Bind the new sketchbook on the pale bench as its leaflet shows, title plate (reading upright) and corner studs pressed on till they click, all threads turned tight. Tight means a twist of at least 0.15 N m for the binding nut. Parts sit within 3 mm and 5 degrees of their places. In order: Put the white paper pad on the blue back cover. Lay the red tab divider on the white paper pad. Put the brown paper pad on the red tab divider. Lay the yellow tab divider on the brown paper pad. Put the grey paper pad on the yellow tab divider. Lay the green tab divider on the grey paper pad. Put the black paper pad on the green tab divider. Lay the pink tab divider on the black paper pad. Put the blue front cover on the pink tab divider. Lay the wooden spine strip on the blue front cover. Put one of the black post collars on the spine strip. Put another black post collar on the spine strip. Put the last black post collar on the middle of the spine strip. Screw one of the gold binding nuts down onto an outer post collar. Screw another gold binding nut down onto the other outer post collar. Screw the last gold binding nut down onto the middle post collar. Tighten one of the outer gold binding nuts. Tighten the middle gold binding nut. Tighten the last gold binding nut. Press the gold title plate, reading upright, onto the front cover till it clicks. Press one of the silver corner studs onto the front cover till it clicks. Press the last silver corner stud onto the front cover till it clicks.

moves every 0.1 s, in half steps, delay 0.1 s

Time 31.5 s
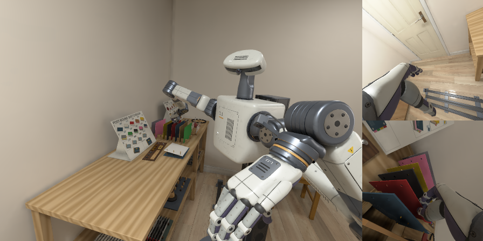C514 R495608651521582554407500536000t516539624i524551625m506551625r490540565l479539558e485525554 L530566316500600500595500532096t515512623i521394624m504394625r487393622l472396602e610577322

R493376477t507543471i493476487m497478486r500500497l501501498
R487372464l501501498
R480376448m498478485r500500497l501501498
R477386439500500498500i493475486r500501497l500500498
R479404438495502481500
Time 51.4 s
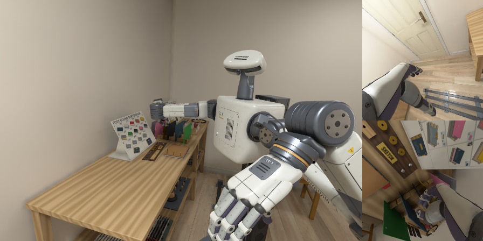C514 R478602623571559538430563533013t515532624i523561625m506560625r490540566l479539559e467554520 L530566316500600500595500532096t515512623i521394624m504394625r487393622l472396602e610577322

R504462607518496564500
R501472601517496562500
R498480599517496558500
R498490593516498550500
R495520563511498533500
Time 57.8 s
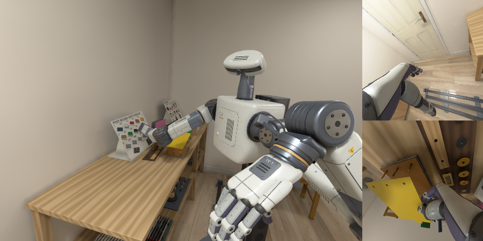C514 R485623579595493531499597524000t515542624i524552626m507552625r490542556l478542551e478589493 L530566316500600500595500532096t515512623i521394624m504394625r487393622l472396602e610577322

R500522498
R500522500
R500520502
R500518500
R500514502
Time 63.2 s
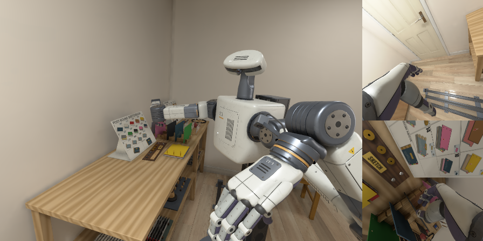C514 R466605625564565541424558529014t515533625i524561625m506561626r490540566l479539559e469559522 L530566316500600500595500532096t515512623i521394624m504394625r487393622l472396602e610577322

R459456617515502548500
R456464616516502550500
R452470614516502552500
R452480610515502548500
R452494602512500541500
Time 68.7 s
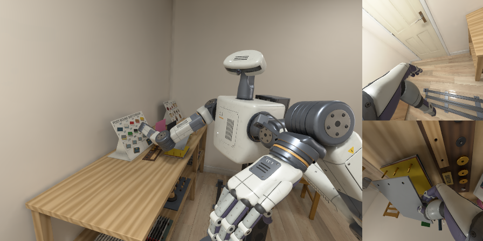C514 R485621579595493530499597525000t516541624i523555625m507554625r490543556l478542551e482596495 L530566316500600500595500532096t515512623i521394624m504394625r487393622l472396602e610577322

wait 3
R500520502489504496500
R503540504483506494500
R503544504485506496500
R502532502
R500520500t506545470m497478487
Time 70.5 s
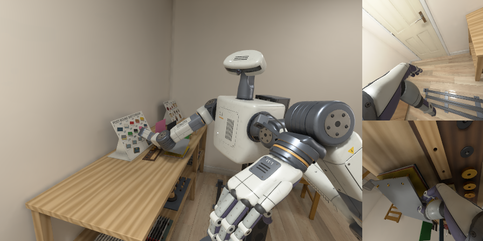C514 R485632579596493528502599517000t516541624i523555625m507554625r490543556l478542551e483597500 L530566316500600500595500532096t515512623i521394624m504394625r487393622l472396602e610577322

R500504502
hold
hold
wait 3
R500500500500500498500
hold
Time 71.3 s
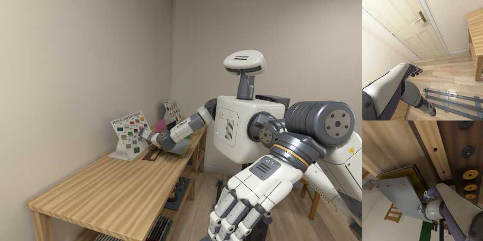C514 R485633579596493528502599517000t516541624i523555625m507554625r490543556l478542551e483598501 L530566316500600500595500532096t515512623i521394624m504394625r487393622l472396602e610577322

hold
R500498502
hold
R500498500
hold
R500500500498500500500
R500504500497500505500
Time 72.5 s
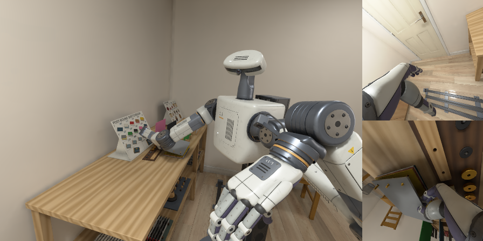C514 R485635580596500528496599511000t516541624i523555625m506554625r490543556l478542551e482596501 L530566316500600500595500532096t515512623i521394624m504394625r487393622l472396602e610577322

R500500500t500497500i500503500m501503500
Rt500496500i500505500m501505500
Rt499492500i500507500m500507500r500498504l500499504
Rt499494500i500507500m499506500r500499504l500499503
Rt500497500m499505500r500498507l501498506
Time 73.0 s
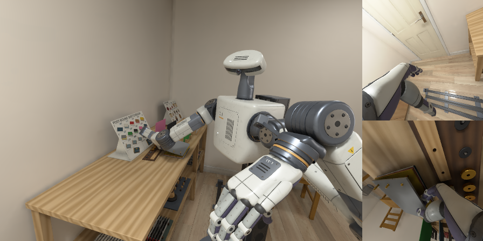C514 R485635580596501528496599511013t515534624i524562626m507562625r490542558l478541553e482596501 L530566316500600500595500532096t515512623i521394624m504394625r487393622l472396602e610577322

Ri500501500r500500504l501499503
R504500497500500502500i500496500m500501500r500500504l500500503
R504502497501500506500r500500502l500500502
R495502507504500514500r500500502l501499502
R483498519505500519500m500501500r500500502l501499502
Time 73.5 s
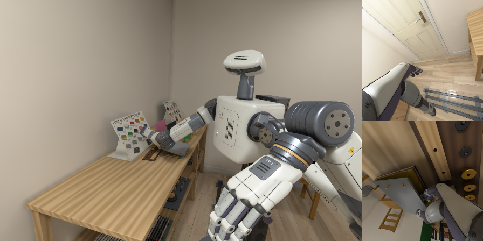C514 R486635580596503528493599511015t515533624i524562626m506563625r490541564l478540558e482596499 L530566316500600500595500532096t515512623i521394624m504394625r487393622l472396602e610577322

R476494528507500523500i500498499m500499500
R474492530507500523500i500497499r500499501
R477492526m500497500
R481482521501500508500
R488444526503500506500
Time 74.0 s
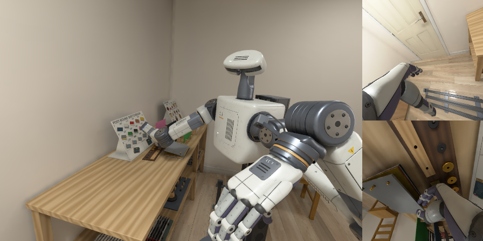C514 R480634586594517528478596516014t515533624i524560625m506562625r490540566l479539559e479593502 L530566316500600500595500532096t515512623i521394624m504394625r487393622l472396602e610577322

R499406533504500514500i500501500
R529394556508500529500
R558404578515498544500
R576416592518498554500
R579420596519498558500
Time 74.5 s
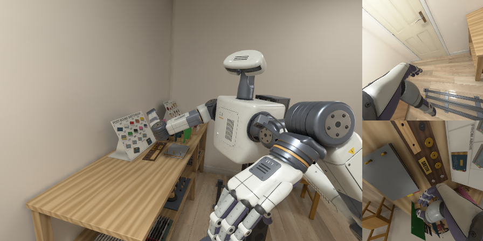C514 R486614599588536531456587523014t515533624i524561625m506561625r490540566l479539559e474584504 L530566316500600500595500532096t515512623i521394624m504394625r487393622l472396602e610577322

R583422595519498560500
R582426591519498560500e485436579
R583438585521498560500
R581454581521498560500
R578468573521498560500
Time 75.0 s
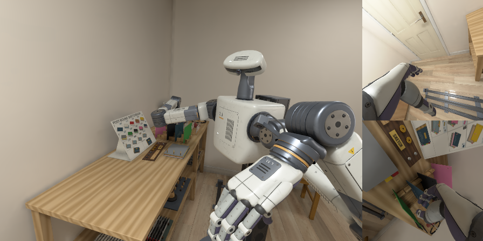C514 R505598621560569541420550533014t515533624i524561625m506561625r490540566l479539559e470568520 L530566316500600500595500532096t515512623i521394624m504394625r487393622l472396602e610577322

R577472570519498560500e529444613
R579480567519498558500e544454619
R576492564516500550500
R551522543511500533500
R521544519
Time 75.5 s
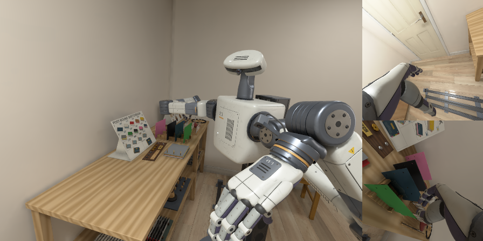C514 R522594638523582552407503537014t515533624i524561625m506561625r490540566l479539559e478555548 L530566316500600500595500532096t515512623i521394624m504394625r487393622l472396602e610577322

R500540502
hold
hold
hold
hold
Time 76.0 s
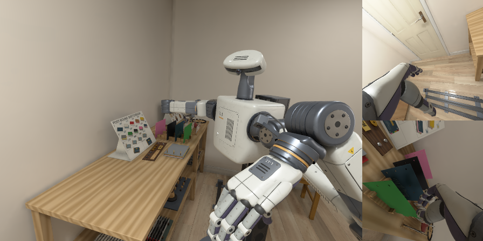C514 R523600639521582553407500537014t515533624i524561625m506561625r490540566l479539559e480555552 L530566316500600500595500532096t515512623i521394624m504394625r487393622l472396602e610577322

hold
hold
R500534500
R502564502
R502568502
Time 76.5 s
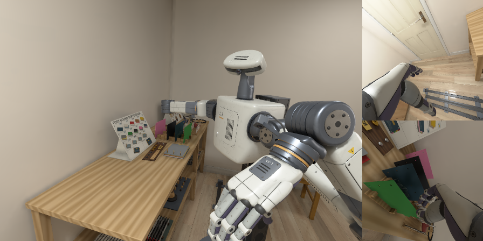C514 R523604639521582553407500537014t515533624i524561625m506561625r490540566l479539559e480555552 L530566316500600500595500532096t515512623i521394624m504394625r487393622l472396602e610577322

R500546502t500505500i500496500m500495500
R500522500
Rt500505500i500496500m500495500
Rt500505500i500495500m500495500
Rt499505500m500495500
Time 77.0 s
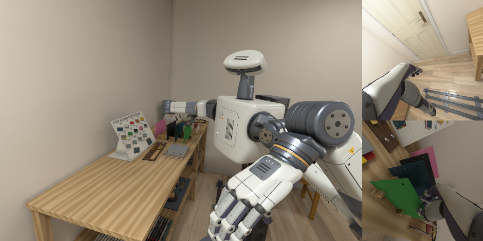C514 R523612640521582553407500537004t516538624i524557625m506556625r490540566l479539559e481556553 L530566316500600500595500532096t515512623i521394624m504394625r487393622l472396602e610577322

Rt499505500i500495500m500495500
Rt501509497i499496499m500496498
Rt503527486i497488494m499488492r500500498l500501498
Rt507542473i494480489m498480486r500500497l501500497
Rt507545469i494477487m497477485l501501497
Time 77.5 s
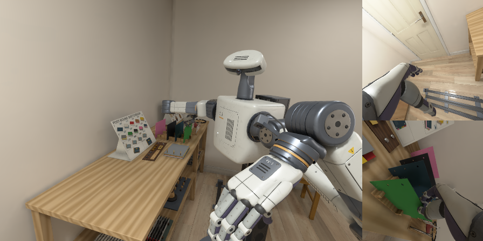C514 R523612640521582553407500537000t515542624i524553625m507553625r490540565l478539558e481556553 L530566316500600500595500532096t515512623i521394624m504394625r487393622l472396602e610577322

R500496500r500500497l501501497
R500478498r500500497
R500454498l500500498e495500493
R499422496r500501497l500500498
R499398490
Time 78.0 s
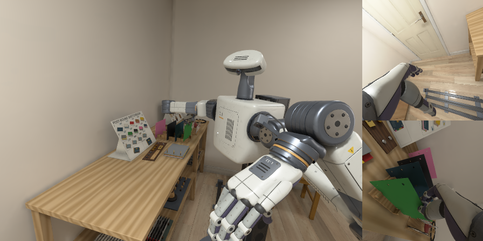C514 R523606640521582553407500536000t515543623i523553625m507553625r490540560l479540555e481556552 L530566316500600500595500532096t515512623i521394624m504394625r487393622l472396602e610577322

R491378477r500501497l500501498
R485374464e482482474
R478378447e481486468
R472394435499500496500t508543471r500501498l500501498e475496457
R462440437495502477500
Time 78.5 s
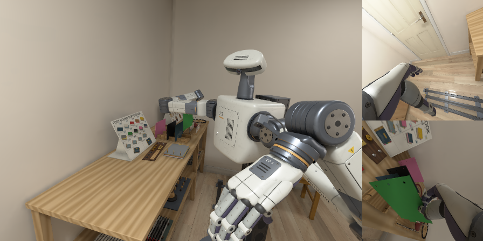C514 R520577631521582553407500537000t515543623i523553625m507553625r490541557l478541552e477552547 L530566316500600500595500532096t515512623i521394624m504394625r487393622l472396602e610576322

R456488446489504453500
R451524453487504437500
R451536455486506435500
R450546451486506435500e498592417
R452550446486506435500e509594422
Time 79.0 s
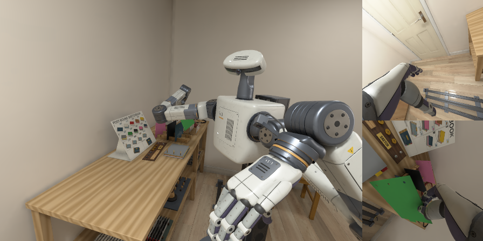C514 R510577618556570545417541538000t515543623i523553625m507553625r490542556l478542551e471564529 L530566316500600500595500532096t515512623i521394624m504394625r487393622l472396602e610577322

R451560445487504437500
R449568441487506437500
R448580435487506437500
R449586431487506437500
R451592426487506437500
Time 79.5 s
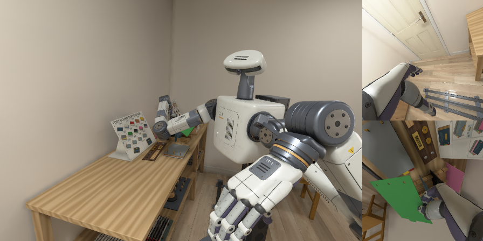C514 R499592602587535535453582534000t515543623i523553625m507553625r490542556l478542551e475585510 L530566316500600500595500532096t515512623i521394624m504394625r487393622l472396602e610577322

R450596424487506439500e541564462
R450604422487504441500
R452606424488504449500
R462588437493504469500
R473566453
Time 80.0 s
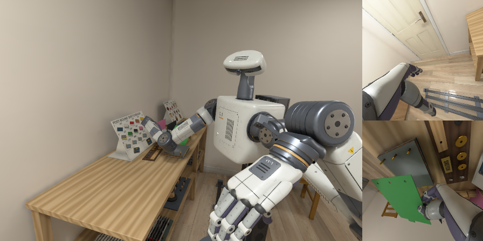C514 R487615584595493530499597526000t517543624i523553625m507552625r490542556l478542551e485600500 L530566316500600500595500532096t515512623i521394624m504394625r487393622l472396602e610577322

R486534476
R495514491498500502500
hold
Rt505543471r500501500
R500498500
hold
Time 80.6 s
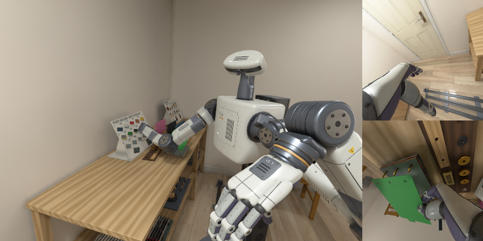C514 R485621579595491530501597525000t517543624i523553625m507552625r490542556l478542551e486602498 L530566316500600500595500532096t515512623i521394624m504394625r487393622l472396602e610577322

hold
hold
hold
R500510500494498501500
R500520500488498502500
R500528502484498502500
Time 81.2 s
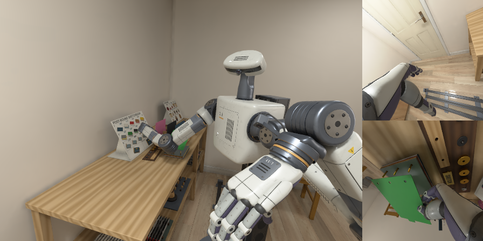C514 R485622579595492530501597524000t516543624i523553625m507552625r490543556l478542551e486602498 L530566316500600500595500532096t515512623i521394624m504394625r487393622l472396602e610577322

R500526502486498502500
R500524502490498503500
R500522500
R502520500
R502518500
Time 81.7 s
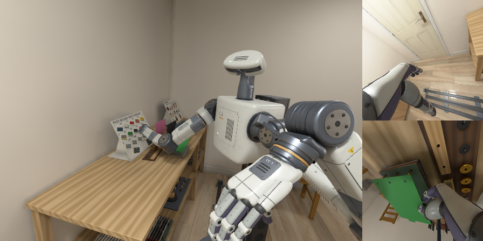C514 R485628580595497532498599515000t516543624i523553625m507552625r490543556l478542551e486601499 L530566316500600500595500532096t515512623i521394624m504394625r487393622l472396602e610577322

R500514502
R498512502
R498510500
R498508498t504542472
R500506498
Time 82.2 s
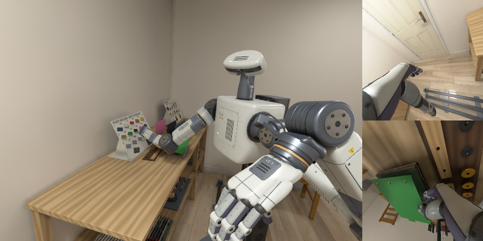C514 R485632580595497532498599515000t516543624i523553625m507552625r490543556l478542551e486602500 L530566316500600500595500532096t515512623i521394624m504394625r487393622l472396602e610577322

R501506496
R504506497
R504506499
R502506502
R500506502
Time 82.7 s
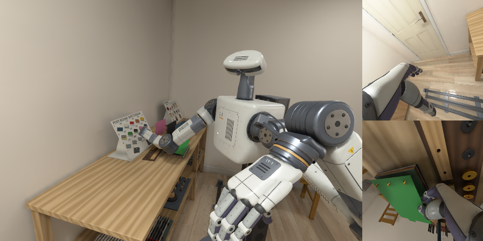C514 R485633579595497532498599515000t516543624i523553625m507552625r490543556l478542551e487603500 L530566316500600500595500532096t515512623i521394624m504394625r487393622l472396602e610577322

hold
hold
hold
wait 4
R500502500497500507500
R502506502494500511500
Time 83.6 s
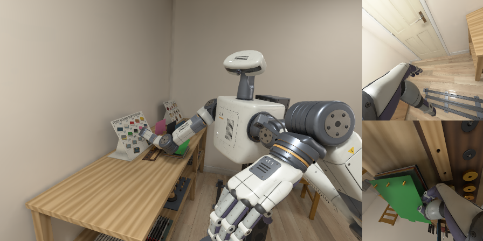C514 R485634580595497532498599514000t516543623i523553625m507552625r490543556l478542551e487603500 L530566316500600500595500532096t515512623i521394624m504394625r487393622l472396602e610577322

R502508502490500516500
R502508502488498516500
R502508502488498518500
R502508502490500516500t502534481i496483492m498483489
R502504502494500511500t500512495i499494498m499494497
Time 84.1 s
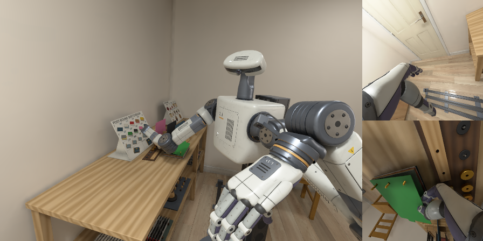C514 R486636580594513533485599506000t516543624i523553625m507552625r490543556l478542551e486601499 L530566316500600500595500532096t515512623i521394624m504394625r487393622l472396602e610577322

Rt500499500i499501500m500501500
Rt500497500i497503500m500503500
Rt500496500i500505500m500505500
Rt499492500i500509500m500509500r500498504l500498504
Rt499492500i500505500m500511501r500499504l500499503
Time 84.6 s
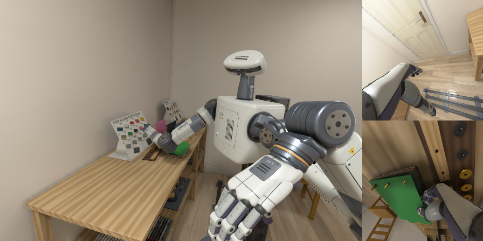C514 R486637580593516532481598504003t516538624i524557625m506553624r490543556l478542551e485600498 L530566316500600500595500532096t515512623i521394624m504394625r487393622l472396602e610577322

R500504500t499495500m500512502r500498507l501498506
Rt500499500i500504501m501511502l501499503
R502510498500500500500m501512503r500500504l500500502
R501510496501500504500i500504501m501513504r500500502l500500502
R495508505502500512500m501514505r500500502
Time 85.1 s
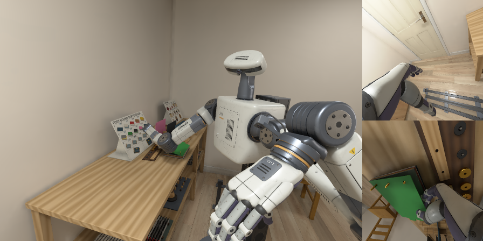C514 R486636580593517532480598505011t515532624i523559625m506556622r490541564l478540556e485600498 L530566316500600500595500532096t515512623i521394624m504394625r487393622l472396602e610577322

R487506518505502521500m501515505
R478504528508500529500i501504501m501515505r500500502l500500502
R478500530508500529500
R477492526507500519500i501501501m500501501l501500501
R479480523503500510500i500499500m500493498
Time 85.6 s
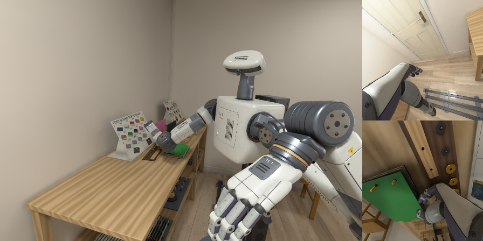C514 R482637585588534533461592509020t515532624i524563626m507571628r490541566l478539559e484599497 L530566316500600500595500532096t515512623i521394624m504394625r487393622l472396602e610577322

R479446525503500506500m500490498
R485410535503500510500i500498499
R497400561507502523500e473458536
R511408589511504537500i500499500e476460554
R520418610517504544500
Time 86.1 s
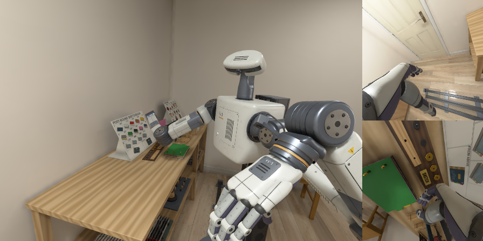C514 R478621595584543534450586514014t515532624i524561625m507561626r490541566l479539559e478591503 L530566316500600500595500532096t515512623i521394624m504394625r487393622l472396602e610577322

R521424614517504546500
R519428614517504548500
R519430612518504552500
R519436612520502554500e498448581
R520444610520504556500e506454580
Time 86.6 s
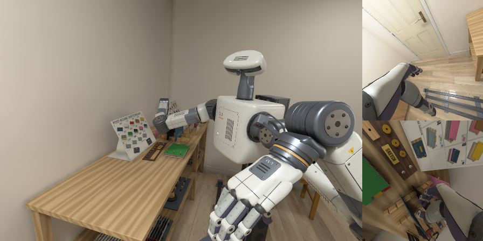C514 R482603623562568539421556527014t515532624i524561626m507561626r490541566l479539559e474579522 L530566316500600500595500532096t515512623i521394624m504394625r487393622l472396602e610577322

R518454609523504557500
R515464603521504558500
R512478597520504554500
R509492588517502544500
R505520558512502529500
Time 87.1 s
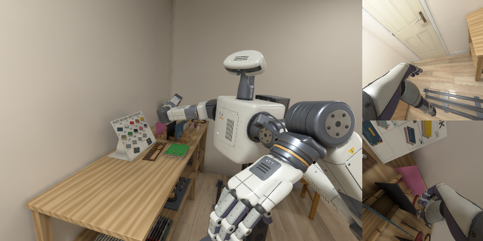C514 R485594649528582551407509536014t515532624i524561626m507561626r490541566l479539559e476567540 L530566316500600500595500532096t515512623i521394624m504394625r487393622l472396602e610577322

R500544526e512516514
R496540503
R496520499
R500504498
hold
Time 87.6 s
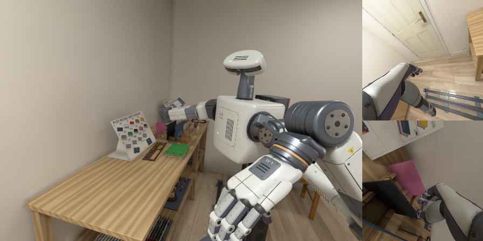C514 R485601655521582554407500537014t515532624i524561626m507561626r490541566l479539559e479568545 L530566316500600500595500532096t515512623i521394624m504394625r487393622l472396602e610577322

hold
hold
hold
R498534500
R500564500
R500570500498498500500
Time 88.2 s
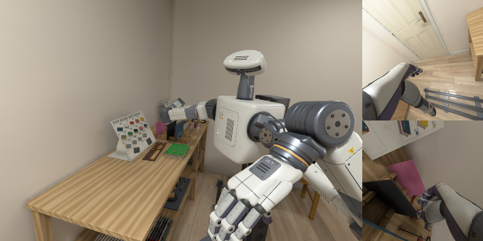C514 R485602655521582554407500537014t515532624i524561626m507561626r490541566l479539559e479569545 L530566316500600500595500532096t515512623i521394624m504394625r487393622l472396602e610577322

R500546500t500504501i500494500m499494500
R500522500500500500500
Rt500504500i500494500m500494500
R500500500t500506499i500494499m500494499
R500496500t500506500i500495500
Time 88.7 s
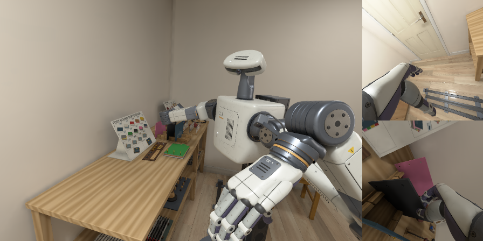C514 R485613655521582553407500536005t515536625i524555626m506556626r490541566l479539559e480572545 L530566316500600500595500532096t515512623i521394624m504394625r487393622l472396602e610577322

R500480500t500510497i498495498m500496498r500500499
R500454500t503528487i496487494m499488493r500500497l500500498e498492502
R499422496t506543473i494479488m498480487
R497394490t507545469i494476486m497478485r500500497l500500497
R493376477t507545470i493475486m497477485r500500497
